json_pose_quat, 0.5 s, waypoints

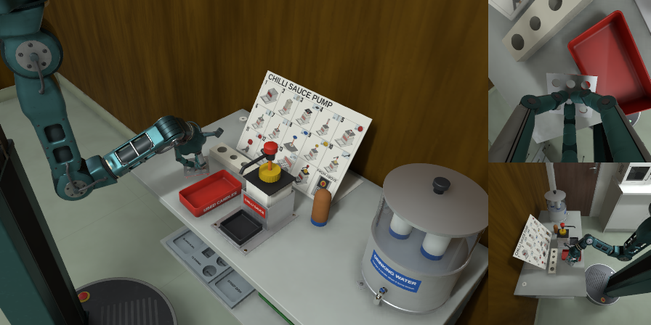R 397 169 93, 15 23 -96, -54 -80 -27, 6, tips 0 -11 152, 9 5 151, -11 7 152. Base. Camera 310 -855 907, 18 76 -62, 97 -23 1
{"arm": {"position": [0.397, 0.169, 0.093], "rotation": [0.130, -0.947, 0.290, -0.038], "gripper": 0.006, "thumb": [0.000, -0.011, 0.152], "index": [0.009, 0.005, 0.151], "middle": [-0.011, 0.007, 0.152]}, "base": [0.000, 0.000, 0.000]}

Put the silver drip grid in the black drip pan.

{"arm": {"position": [0.406, 0.019, 0.089], "rotation": [0.125, -0.816, 0.558, -0.086], "gripper": 0.000, "thumb": [0.000, 0.000, 0.146], "index": [-0.002, -0.004, 0.144], "middle": [0.003, -0.004, 0.143]}}
